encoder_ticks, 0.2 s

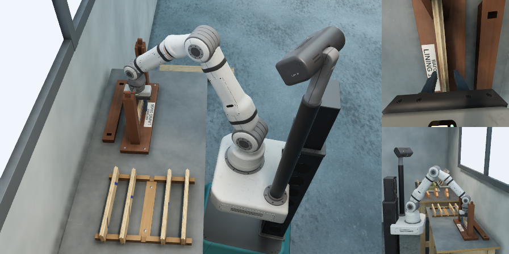R joints 16 27 106 1 46 64, 551 -136 63, 0 1 -100, 99 17 0, 41. Torso joints 368. Base. Camera 109 902 1242, 13 -63 -76, -98 -21 1
2227,2361,3259,2058,2576,2777,41,368,0,0,2048

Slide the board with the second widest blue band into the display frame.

2227,2358,3258,2058,2580,2778,41,368,0,0,2048
